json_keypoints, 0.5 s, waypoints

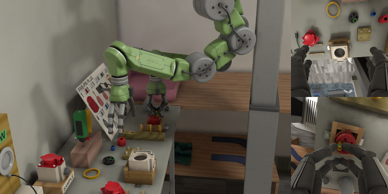R 364 -52 868, 0 0 -100, 94 34 0, 5, tips 18 -10 146, 18 11 146, -18 6 144, -18 -6 144. L 376 374 1007, 0 0 -100, 0 -100 0, 126, tips 18 74 147, 18 -74 147, -18 -74 147, -18 74 147. Base. Camera -68 1493 1582, 28 -89 -37, -96 -28 -4
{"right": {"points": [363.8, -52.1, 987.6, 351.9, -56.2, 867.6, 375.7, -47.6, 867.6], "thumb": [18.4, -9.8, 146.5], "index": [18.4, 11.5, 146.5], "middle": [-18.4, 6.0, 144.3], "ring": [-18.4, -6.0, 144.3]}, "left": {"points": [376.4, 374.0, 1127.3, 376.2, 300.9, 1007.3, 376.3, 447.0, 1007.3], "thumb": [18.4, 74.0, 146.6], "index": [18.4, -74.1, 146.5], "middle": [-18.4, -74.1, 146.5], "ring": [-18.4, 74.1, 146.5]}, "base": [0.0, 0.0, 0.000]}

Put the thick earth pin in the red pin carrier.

{"right": {"points": [363.7, -52.1, 987.9, 350.7, -56.6, 867.9, 376.5, -47.2, 867.9], "thumb": [18.4, -10.8, 146.4], "index": [18.4, 13.2, 146.6], "middle": [-18.4, 7.8, 144.5], "ring": [-18.4, -7.8, 144.5]}, "left": {"points": [376.7, 374.0, 1127.3, 376.3, 300.8, 1007.4, 376.4, 446.9, 1007.1]}, "base": [-0.1, -0.1, 0.000]}
